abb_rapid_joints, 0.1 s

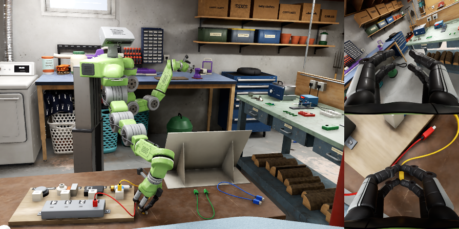R joints 62 48 26 23 64 -163 -42, 290 -667 32, -31 24 -92, 63 77 -1, 0, tips 19 -8 144, 18 6 143, -18 3 140, -18 -11 145. L joints 40 5 77 69 139 81 -133, 496 642 457, 54 83 -10, 71 -52 -48, 29, tips 18 23 147, 18 -23 146, -18 -23 146, -18 23 146. Torso joints 640. Base. Camera 414 -1797 726, -2 97 -26, 100 3 4
T_ROB_R: MoveAbsJ [61.7,47.7,26.4,22.9,63.6,-163.4,-41.7], vmax, fine, tool0;
T_ROB_R: g_MoveTo 0.0;
T_ROB_R: Set_thumb [18.7,-8.4,144.5];
T_ROB_R: Set_index [18.4,5.6,143.4];
T_ROB_R: Set_middle [-18.4,2.9,140.1];
T_ROB_R: Set_ring [-18.4,-10.7,145.1];
T_ROB_L: MoveAbsJ [40.1,5.2,77.4,69.1,138.7,81.3,-133.3], vmax, fine, tool0;
T_ROB_L: g_MoveTo 29.4;
T_ROB_L: Set_thumb [18.4,22.8,146.7];
T_ROB_L: Set_index [18.4,-22.6,146.3];
T_ROB_L: Set_middle [-18.4,-22.6,146.3];
T_ROB_L: Set_ring [-18.4,22.6,146.2];
Set_torso [640.4];
Set_base [0.0,0.0,0.0];

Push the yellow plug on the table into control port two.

T_ROB_R: MoveAbsJ [61.7,47.9,25.0,22.9,63.1,-163.2,-41.8], vmax, fine, tool0;
T_ROB_R: Set_thumb [18.7,-1.4,141.5];
T_ROB_R: Set_index [18.4,-4.4,138.4];
T_ROB_R: Set_middle [-18.4,-3.1,139.1];
T_ROB_R: Set_ring [-18.4,5.3,138.1];
T_ROB_L: MoveAbsJ [40.0,5.3,77.4,69.0,138.5,81.4,-133.3], vmax, fine, tool0;
Set_base [-0.1,0.0,0.0];
